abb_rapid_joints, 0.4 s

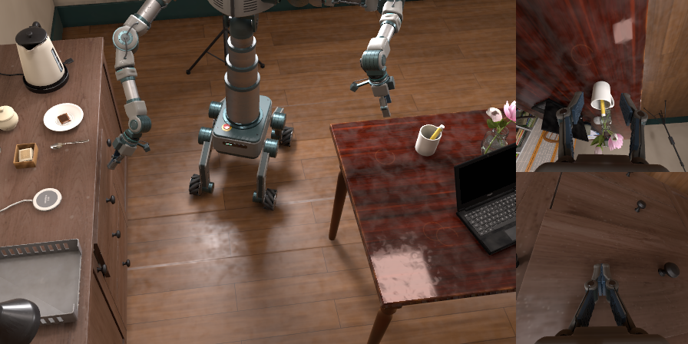R joints 71 28 -110 57 -140 59 -70, 649 -361 100, 43 -50 -76, 76 65 0, 0. L joints 56 95 -57 105 -110 90 -76, 357 634 367, -1 38 -93, -100 -3 -1, 60. Torso joints 331. Base. Camera 1904 500 1834, -61 -13 -78, -22 97 1
T_ROB_R: MoveAbsJ [71.0,28.0,-109.8,56.7,-140.3,58.7,-69.7], vmax, fine, tool0;
T_ROB_R: g_MoveTo 0.0;
T_ROB_L: MoveAbsJ [55.9,94.9,-56.7,104.9,-109.9,90.1,-76.3], vmax, fine, tool0;
T_ROB_L: g_MoveTo 60.3;
Set_torso [330.5];
Set_base [0.0,0.0,0.0];

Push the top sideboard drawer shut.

T_ROB_R: MoveAbsJ [70.7,28.4,-109.7,52.8,-140.0,56.4,-71.3], vmax, fine, tool0;
T_ROB_R: g_MoveTo 0.5;
T_ROB_L: MoveAbsJ [55.9,95.0,-56.6,105.0,-109.9,90.1,-76.3], vmax, fine, tool0;
Set_base [0.0,-0.1,0.0];
